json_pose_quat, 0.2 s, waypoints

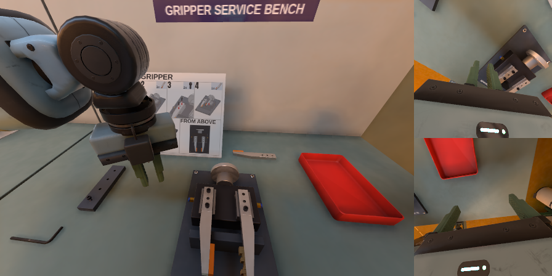R 342 -457 187, 0 0 -100, 0 -100 0, 110. L 417 109 146, 0 0 -100, 38 -92 0, 18. Base. Head 0 35. Camera 225 0 374, 82 0 -57, 0 -100 0
{"right": {"position": [0.342, -0.457, 0.187], "rotation": [0.001, 1.000, 0.000, 0.000], "gripper": 0.110}, "left": {"position": [0.417, 0.109, 0.146], "rotation": [0.002, 0.981, 0.194, 0.000], "gripper": 0.018}, "base": [0.000, 0.000, 0.000], "head": [0.002, 0.612]}

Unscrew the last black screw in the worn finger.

{"right": {"position": [0.342, -0.458, 0.187], "rotation": [0.000, 1.000, 0.000, 0.000]}, "left": {"position": [0.409, 0.058, 0.146], "rotation": [0.002, 1.000, 0.023, 0.002]}}
